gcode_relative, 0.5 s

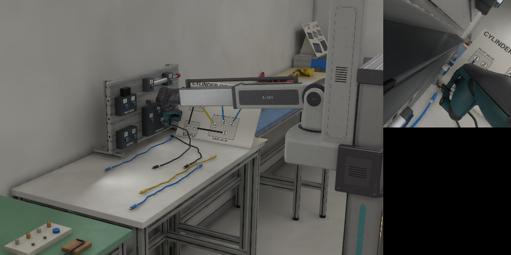R 819 -172 78, 13 -14 -98, 11 -98 15, 0, tips 20 39 104, 19 58 103, 7 32 70, -8 29 63, -17 31 55. Base. Camera -485 2124 809, 44 -86 -27, -89 -46 0

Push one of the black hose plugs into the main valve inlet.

G91 G1 X2.9 Y-0.2 Z0.1
